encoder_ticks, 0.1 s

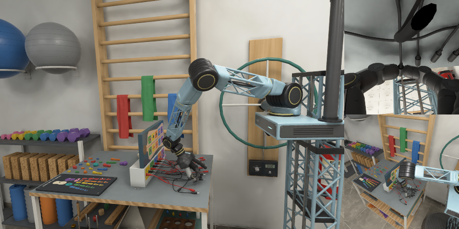R joints -29 72 -38 104 -132 -60 -114, 526 -2 827, -54 3 -84, -22 -97 11, 4, tips 0 -16 158, 30 110 168, 0 11 160, -30 110 168. Torso joints 664. Camera 542 1211 1394, 10 -98 -15, -99 -10 -4
1713,2871,1612,3229,541,1364,747,4,0,-16,158,30,110,168,0,11,160,-30,110,168,664

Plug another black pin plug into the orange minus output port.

1699,2840,1603,3268,534,1367,741,0,0,-7,154,30,103,172,0,-2,153,-30,102,173,665
